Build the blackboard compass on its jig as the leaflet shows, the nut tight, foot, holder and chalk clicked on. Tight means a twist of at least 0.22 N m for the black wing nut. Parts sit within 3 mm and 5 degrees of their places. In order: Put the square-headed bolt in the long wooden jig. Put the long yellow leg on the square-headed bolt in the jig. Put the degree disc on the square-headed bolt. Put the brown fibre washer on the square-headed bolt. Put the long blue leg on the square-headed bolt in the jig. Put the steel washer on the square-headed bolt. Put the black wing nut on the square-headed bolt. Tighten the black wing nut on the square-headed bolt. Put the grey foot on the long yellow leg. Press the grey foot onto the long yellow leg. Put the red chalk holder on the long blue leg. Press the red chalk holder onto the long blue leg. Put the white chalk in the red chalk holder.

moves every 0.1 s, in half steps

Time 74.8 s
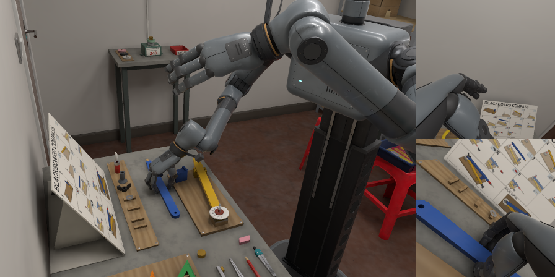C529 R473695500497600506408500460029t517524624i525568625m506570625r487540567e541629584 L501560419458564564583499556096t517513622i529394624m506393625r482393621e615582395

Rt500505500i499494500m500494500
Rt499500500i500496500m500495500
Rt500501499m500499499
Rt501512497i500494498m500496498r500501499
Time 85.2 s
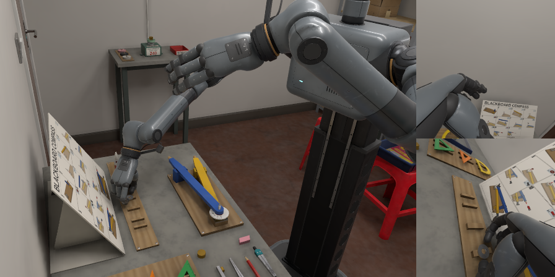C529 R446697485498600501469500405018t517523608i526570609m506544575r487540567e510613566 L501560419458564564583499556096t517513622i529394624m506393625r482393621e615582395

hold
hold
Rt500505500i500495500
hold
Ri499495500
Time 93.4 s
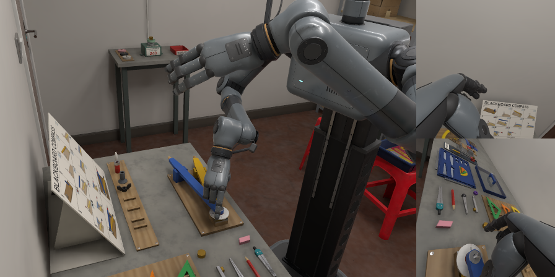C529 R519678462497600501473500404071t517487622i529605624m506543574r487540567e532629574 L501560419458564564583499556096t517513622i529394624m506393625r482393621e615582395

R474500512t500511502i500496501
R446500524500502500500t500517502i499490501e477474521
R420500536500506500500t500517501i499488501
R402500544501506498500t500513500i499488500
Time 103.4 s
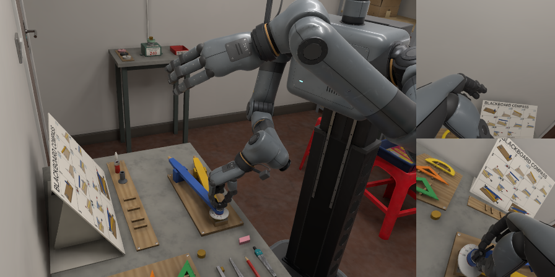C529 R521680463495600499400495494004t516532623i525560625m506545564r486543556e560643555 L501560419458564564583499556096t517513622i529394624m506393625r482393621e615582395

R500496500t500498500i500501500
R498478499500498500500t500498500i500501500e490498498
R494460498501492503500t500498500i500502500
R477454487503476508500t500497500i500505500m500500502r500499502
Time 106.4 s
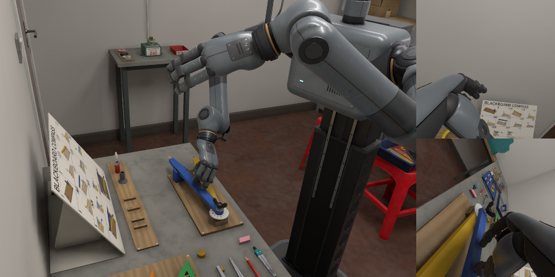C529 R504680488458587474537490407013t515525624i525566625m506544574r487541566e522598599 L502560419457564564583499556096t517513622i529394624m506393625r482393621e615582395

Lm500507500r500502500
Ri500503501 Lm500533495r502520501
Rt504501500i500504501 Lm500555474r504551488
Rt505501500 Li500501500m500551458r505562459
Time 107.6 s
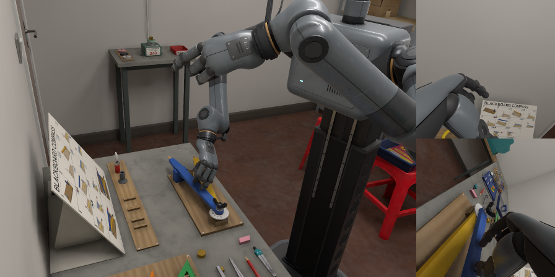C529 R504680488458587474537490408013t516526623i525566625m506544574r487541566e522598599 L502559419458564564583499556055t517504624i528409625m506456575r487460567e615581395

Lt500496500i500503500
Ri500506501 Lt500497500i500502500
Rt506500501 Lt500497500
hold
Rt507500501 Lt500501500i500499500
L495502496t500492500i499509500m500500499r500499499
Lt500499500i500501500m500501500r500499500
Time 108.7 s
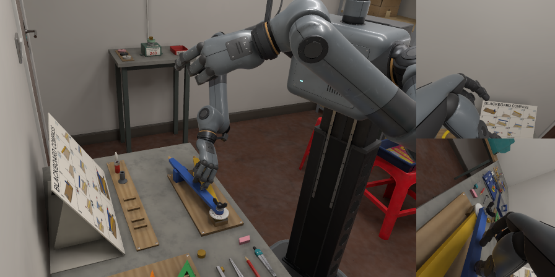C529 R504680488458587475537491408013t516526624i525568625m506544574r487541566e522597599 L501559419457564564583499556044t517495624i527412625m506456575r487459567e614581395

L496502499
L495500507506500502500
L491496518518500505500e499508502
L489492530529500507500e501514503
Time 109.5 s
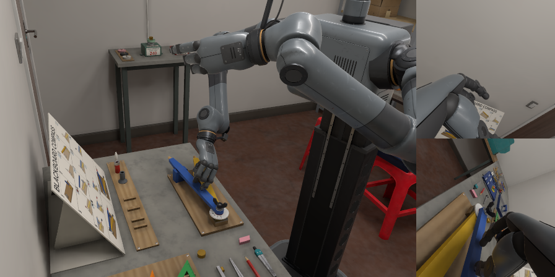C529 R504680488458587474537491408014t517526623i525568625m506544574r487541566e522597599 L499553432454525585584482551046t517496624i527411625m506456575r487459567e615588396

Rt507499501 L493460540595500504500e506544513
L495458524607500500500e507548515
Rt503503500i500498500 L497462503620500494500e508552518
Rt501507498i499492498m500500498r500500498 L493474478631500488500e511554521
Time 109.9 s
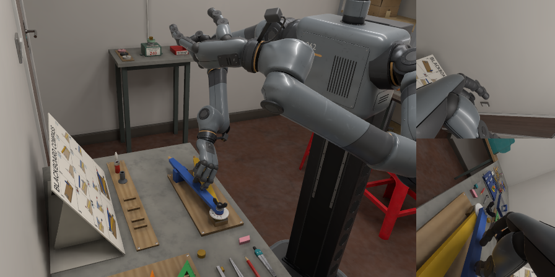C529 R504680488457587475537491408014t517526624i525569625m506544574r487541566e522597599 L498541438454456577584452523046t517496624i527411625m506456575r487459567e616597399

Rt501512497i499488497m500500497r500500497 L491494452639500482500e512556526
Rt501510498i499489497m500500497 L485524432646502476500e515558529
R498514506503502499500t500504499i499492498m500500497r500500497 L481560420652500472500
Rt499490502i500504501m500500503r500499503 L479598421653498468500
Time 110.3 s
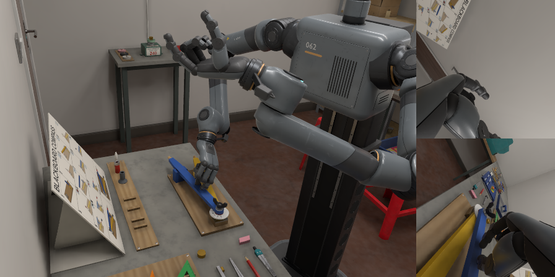C529 R505680487458587474537490408001t517536621i525563623m506544571r487541563e522598599 L496544421442418500575447461046t517496624i527411625m506456575r487459567e619609405

Ri500506502 L481638433653496464500
L488674453652492460500
Rt500494501i500506502 L500696478647488457500
Rt501495501 L514710509639484455500e522550543
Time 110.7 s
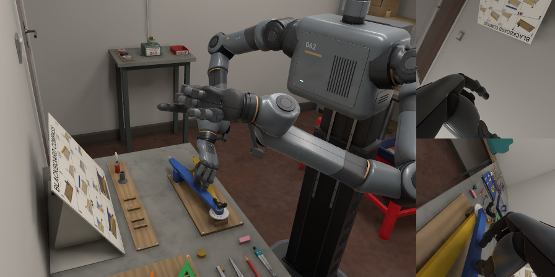C529 R505680488458587474537490408010t516528623i525565624m506544575r487540566e522598599 L493576408430471435570489429046t517496624i527411625m506456575r487459567e624620413

Ri500506502 L527710540630482451500e522540538
Rt501495502 L543694566616480448500e521534536
L556676588606478446500e521530536
Rt502495501i501507501 L566650598593478448500e518526532
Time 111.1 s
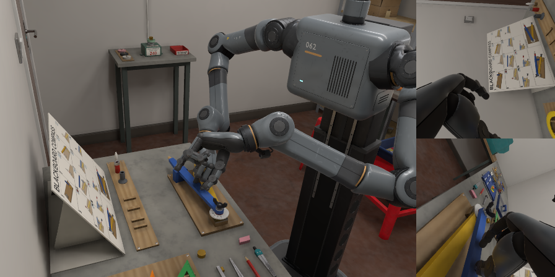C529 R505680488458587474537490407011t516527624i525566625m506544575r487540567e522598599 L503628422450568446585525453046t517496624i527411625m506456575r487459567e629629422

R497516503 L570622597577480448500e516522530
L570598593563482451500e513518527
Rt502494501i501507501 L562574584552486458500e511514521
L552554571541490464500e508512518
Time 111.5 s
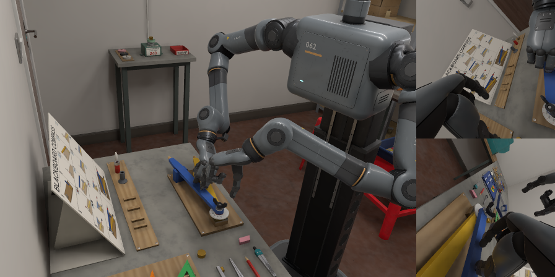C529 R504680488458587474537490407011t516527623i525566625m506544575r487540567e522598599 L520652444484598485596512475046t517496624i527411625m506456575r487459567e633633428

L540536552528492472500e506508513
Rt503493501i501507502 L528522534518494481500e503506508
L513510516509498488500e500502504
L503504503504500495500e497500501
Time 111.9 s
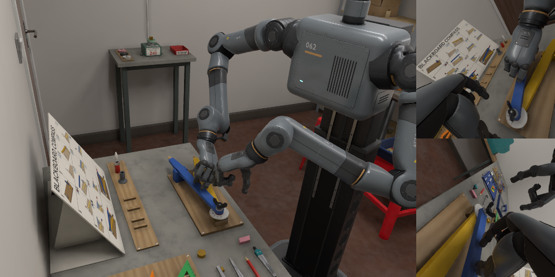C529 R505680488458587474537490408013t516526623i525567625m506544575r487540567e522598599 L527657453500600500598500481046t517496624i527411625m506456575r487459567e634635430

Rt503493501
hold
Rt503495501
L496510499
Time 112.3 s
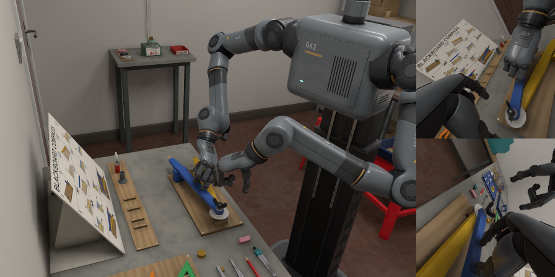C529 R505680488458587474537490408016t517524623i525569626m506544575r487540567e522598599 L527657453500600500598500481046t517496624i527411625m506456575r487459567e634635430

Rt503496501i500504500 L496534499
Ri500503500 L498554499
L498558499
Rt503497501i500502500 L498546499
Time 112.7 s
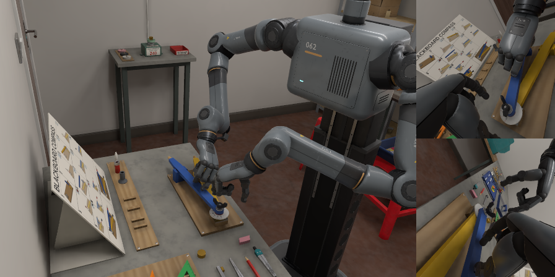C529 R505680488458587475537491407016t516524623i526570625m506544575r487540567e522598599 L527667453500600500598500481046t517496624i527411625m506456575r487459567e636636432

Ri500501500 L497524501
hold
hold
Rt504498501i500499500 L498502499498498499500
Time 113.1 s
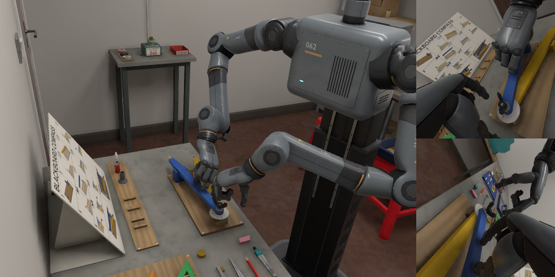C529 R505680488458587475537491407016t516524624i526570625m506544575r487540567e522598599 L527670453500600500598500481046t517496624i527411625m506456575r487459567e637636432

hold
Ri500498500 L498500499500500500500
L496500499
Ri500497500
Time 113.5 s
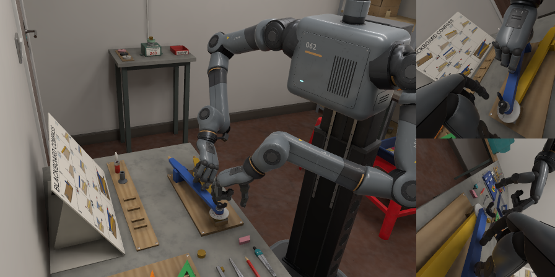C529 R505680488458587475537491407016t516524624i526570625m506544575r487540567e522598599 L527670453500600500598500481046t517496624i527411625m506456575r487459567e637636432

Rt504499501 L496504499
Ri500496499 L496512499
L496520499499500497500
Rt505500501 L496524499
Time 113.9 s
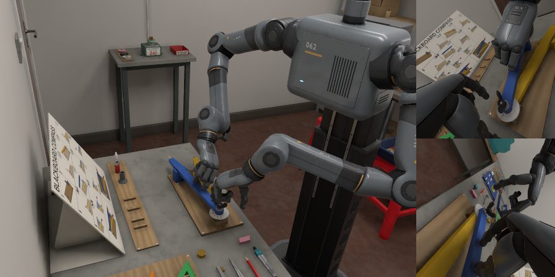C529 R505680488458587475537491407014t516525624i525567625m506544575r487540567e522597599 L527672453500600499598499481046t517496624i527411625m506456575r487459567e637636433

Ri500498500 L496524499
L496522499
Rt506499500 L496518500
L495510507
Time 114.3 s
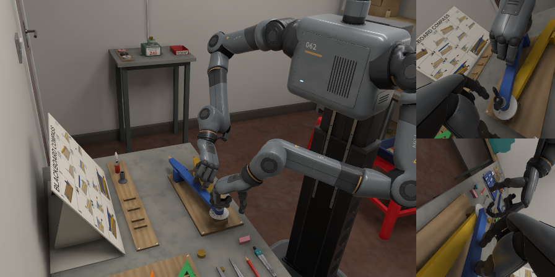C529 R505680488458587475537491407013t516525624i525566625m506544575r487540567e521597599 L527676453501600499598499481046t517496624i527411625m506456575r487459567e637636433

L494504515
Ri500501500 L495502524
L500500528
L509500527
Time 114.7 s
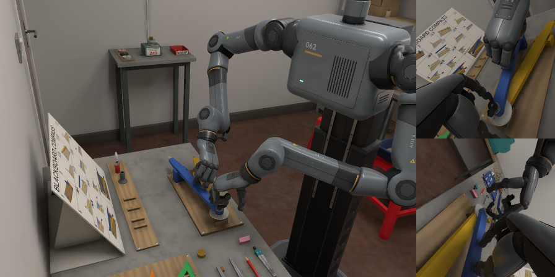C529 R505680488458587475537491407013t516525624i525566625m506544575r487540567e521597599 L526677457501600499598499481046t517496624i527411625m506456575r487459567e636637436

Ri500501500 L520502525
Rt506500500 L530502518
L534502506i500501499
Ri500501500 L533502493i500503499
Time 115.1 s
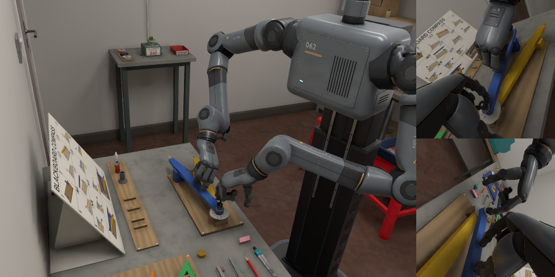C529 R505680488458587475537491407013t516525624i525566624m506544575r487540567e521597599 L531677461501600499598499481047t517496624i528408625m506456575r487459567e642638437

Rt507500500 L527502480
Ri500501501 L518502470i500505500
Ri500501501 L510502463
L497500463i500505501
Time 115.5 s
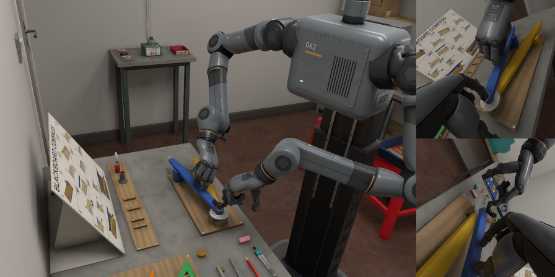C529 R504680488458587475537491408013t517525623i525567625m506544575r487540567e522597599 L537677457501600499598499481047t517496624i528410624m506456575r487459567e647637435

Rt506500501 L484500464
L471500470i500502501
L464502482
Ri500502501 L461502496i500498500
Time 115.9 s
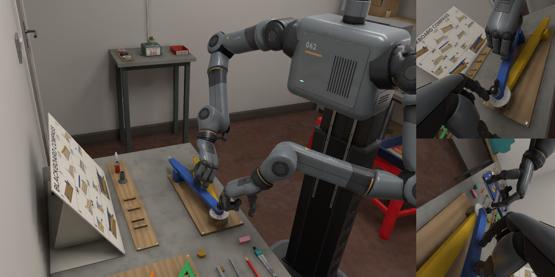C529 R504680488458587475537491407013t517525624i525567625m506544575r487540567e522597599 L532677451501600499598499481044t517496624i527416625m506456575r487459567e643636432

Ri500502500 L463502507i500497500
L469502520i501495500
L478502530
L491502535i501494500
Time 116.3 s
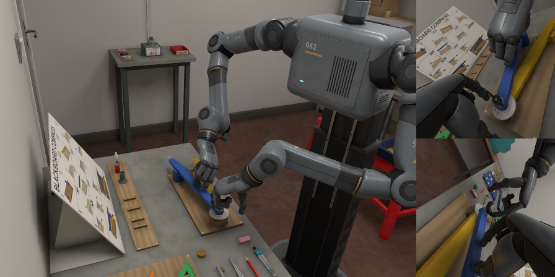C529 R504680488457587475537492407014t517525624i525567625m506544575r487540567e521597599 L526677454501600499598499481045t517497624i527414626m506456575r487459567e636637434

L502502535
L514500531
L525500524i500498499
L532502512
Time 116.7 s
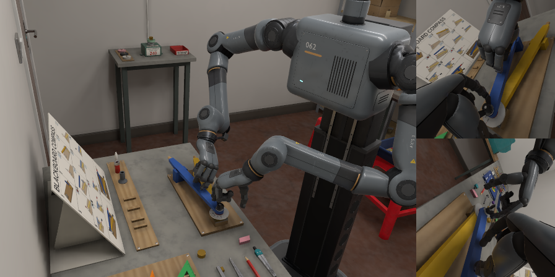C529 R504680488458587475537492407013t517526624i525567625m506544575r487540567e521597599 L529677461501600499598499482048t517497624i528408625m506456575r487459567e639638437

L532502499i500501499
L531502486i500503500
L526502476i500505500
L517502468i500506501
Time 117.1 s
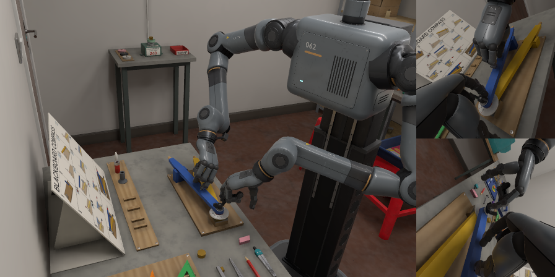C529 R504680488458587475537491407013t517526624i525568625m506544575r487540567e521597599 L536677459501600499598499481049t517496624i528406624m506456575r487459567e646637436

L503502463i499507501
Rt506498501 L491502462i500507501
L479500466
L468500473
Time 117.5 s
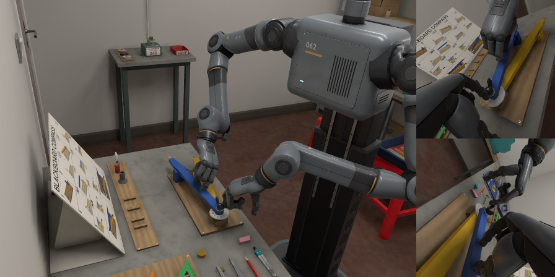C529 R504680488457587475537492407013t517526624i525568625m506544575r487540567e521597599 L535677452501600499598499481045t517496624i527414625m506456575r487459567e646636432

Rt506498500i500500501 L463502486
L461502500i500498500
L465502514i501497500
L471502525i501495500
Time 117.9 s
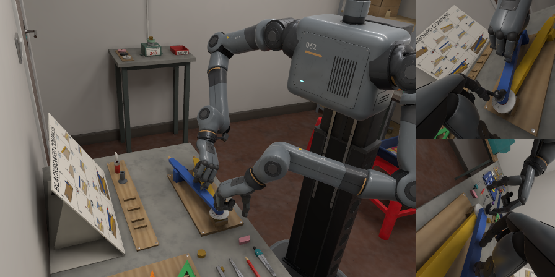C529 R505680488458587475537491408014t517524623i525566625m506544575r487540567e521597599 L528677452501600499598499481044t517496624i527416625m506456575r487459567e638636432

L483502532
Rt505500500i500502500 L495502535i501494500
Rt505501501 L507502533
L518500531
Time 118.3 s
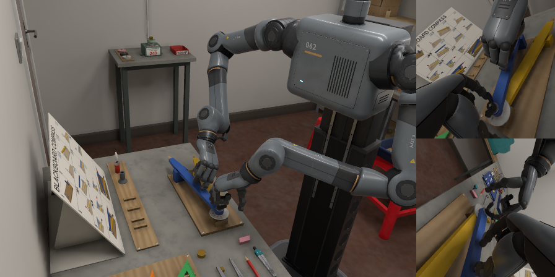C529 R504680488458587474537491408014t517525623i525567625m506544575r487540567e521597599 L527677459501600499598499481047t517496624i527410625m506456575r487459567e637637436

L526502521
L531502508
L534502496
L531502482i500503500
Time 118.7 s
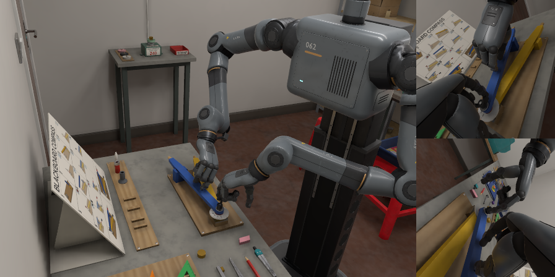C529 R504680488458587475537491407013t517526624i525568625m506544575r487540567e521597599 L534677461501600499598499481049t517497624i528406625m506456575r487459567e643638437

L521502472i500505500
Rt505499500 L511502466
Ri500500499 L500502461i500506500
Ri500499499 L486502463i500506500
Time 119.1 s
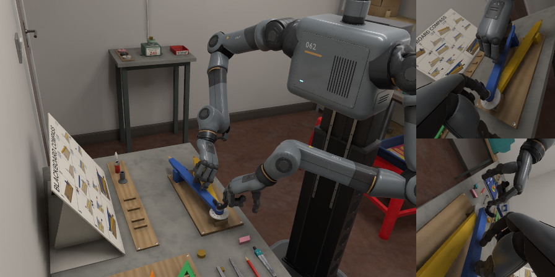C529 R504680488458587475537491407014t517526623i525568625m506544575r487540567e522597599 L537677455501600499598499481047t517496624i528410625m506456575r487459567e647636433

L474500467
Ri500499500 L465500478
L462502492
L462502505i500498500
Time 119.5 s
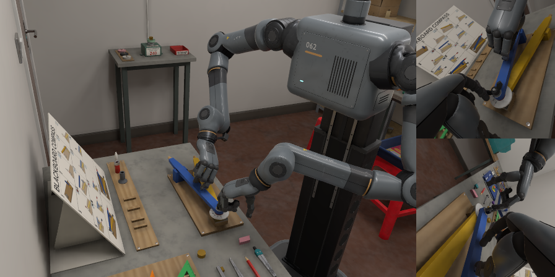C529 R504680488457587475537492407014t517525623i525567624m506544575r487540567e521597599 L531677451501600499598499481044t517496624i527416625m506456575r487459567e641636431

L466502517i501496500
Ri500499501 L477502528
L487502534i501495500
L499502536i501495500
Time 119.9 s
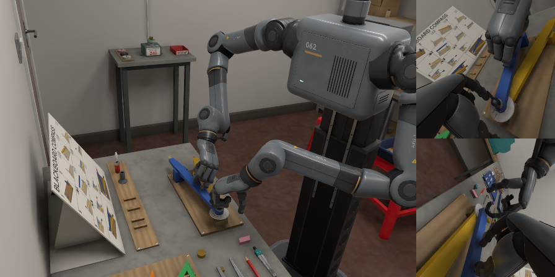C529 R505680488458587475537491408014t517525623i525566625m506544575r487540567e521597599 L526677456501600499598499481045t517497624i527413625m506456575r487459567e636637434

L511502534
Ri500501500 L522502526i501497500
Rt506501501 L530502516
L533502504
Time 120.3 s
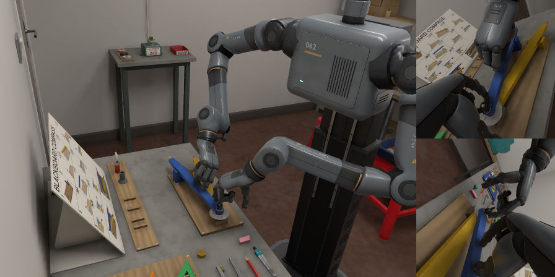C529 R504680488458587475537491408014t517525624i525567625m506544575r487540567e522597599 L531678461501600499598499482048t517497624i528407625m506456575r487459567e640638437

L531502491i500502500
L526502478i500504501
L518502468i500505501
L508502462i500507501
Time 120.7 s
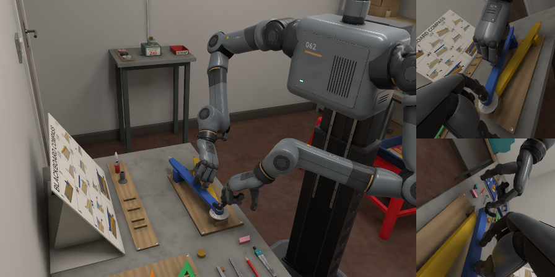C529 R504680488458587475537491407013t517526624i525567625m506544575r487540567e521597599 L536678458500600499598499481049t517496624i528406625m506456575r487459567e646637435

L495502462i499507500
Rt506499500 L481500465i500506500
L470500472
L463502484
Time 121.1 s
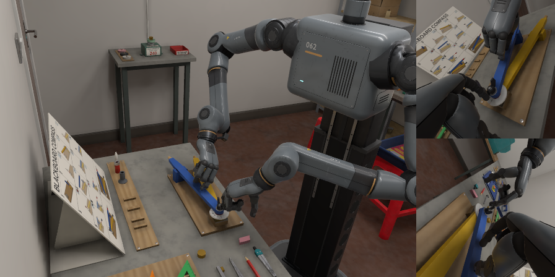C529 R504680488458587475537491407013t517526624i525567625m506544575r487540567e521597599 L535678452501600499598499481044t517496624i527414625m506456575r487459567e645635431

L461502496i500498500
L466502506i500497500
L473502513i501495500
L481502516i501494500
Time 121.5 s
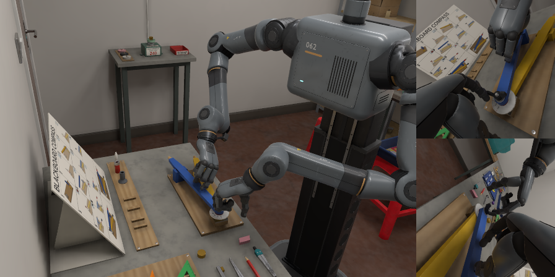C529 R505680488458587475537491408014t517525624i525567625m506544575r487540567e521597599 L528678452501600499598499481043t517497624i527417625m506456575r487459567e638636432

L486502514i501493500
Ri500501500 L492502510i501492499
Li501492499
Rt506501500 Li501491499
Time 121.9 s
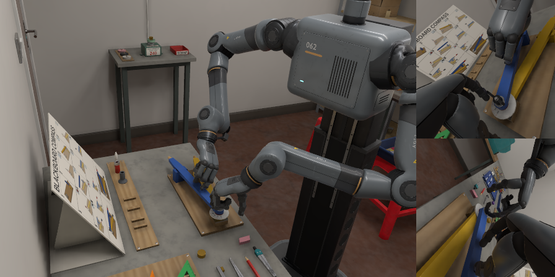C529 R505680488458587475537491407014t517525624i525567625m506544575r487540567e521597599 L526678453501600499598499482045t517497624i527414625m506456575r487459567e637636433

hold
Li501492499
Ri500501500 Li501492499
L496494505t500498500i500503500
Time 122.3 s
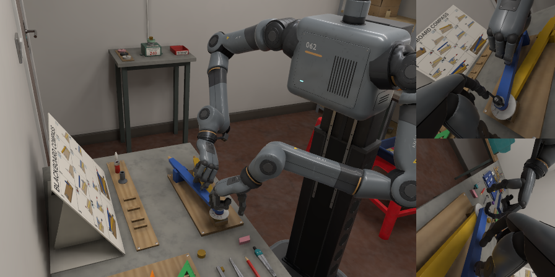C529 R504680488458587475537491407014t517525623i525567625m506544575r487540567e521597599 L526678453501600499598499482047t517497624i528409625m506456575r487459567e637636433

L497474503t500493499i499512500
L499448504500496500500t500491499i499513500
L498422506500486500500t500491500i499512500
L495404507500476500500t500490500i499512500
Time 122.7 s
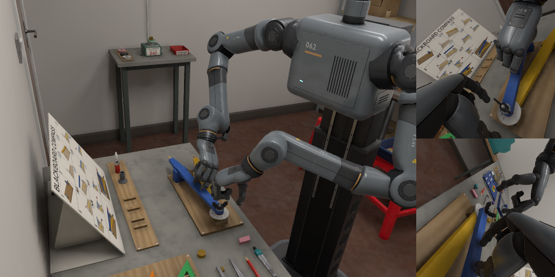C529 R504680488458587475537491407014t517526623i525568625m506544575r487540567e522597599 L526667454501600499599499487033t517488623i526421625m506456575r487459567e635636433

L493394508500466500500t500491500i499511500
L490400509500454500500t500492500i500505500
Rt506500501 L492426510501444498500t500498500i500502500
L491456512499440497500t501484496i499519494m500500498r500500498e451498518
